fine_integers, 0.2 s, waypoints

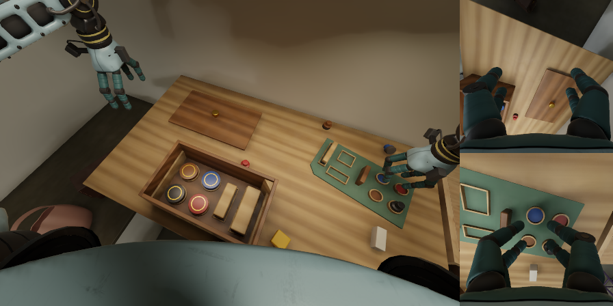R 358 -463 867, 0 0 -100, -32 -95 0, 33, tips 19 -26 131, 19 24 131, -19 25 131, -19 -25 132. L 513 330 995, 0 0 -100, 100 -1 0, 104, tips 19 60 131, 19 -60 131, -19 -60 132, -19 60 131. Base. Camera 119 5 1352, 50 4 -87, 8 -100 0
35810,-46260,86674,30959,-5126,-22,3337,1851,-2566,13142,1857,2392,13125,-1857,2466,13132,-1857,-2465,13156,51255,32986,99463,22270,22144,-37,10417,1850,6027,13089,1857,-6010,13117,-1857,-5959,13155,-1857,5990,13118,0,0,0

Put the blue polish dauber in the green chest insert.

37362,-47095,88416,30917,-4291,31,4137,1850,-2881,13127,1857,2805,13103,-1857,2903,13110,-1857,-2901,13133,51248,32991,99466,22268,22142,-43,10409,1851,6026,13092,1857,-5961,13114,-1857,-5997,13145,-1857,5997,13169,-18,-16,-1
